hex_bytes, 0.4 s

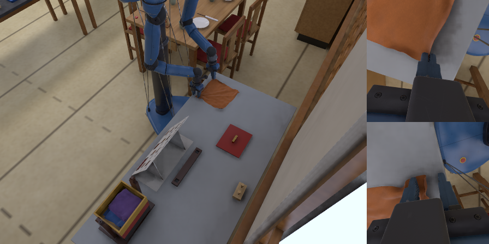R 96 1516 1328, 2 100 -1, -75 2 66, 37. L 238 1498 1493, 16 97 -20, -82 24 52, 2. Base. Camera 1531, 0 82 58, 100 0 0

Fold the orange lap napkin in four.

7FF80581A8008008009B7800800800800800800FFF800800800
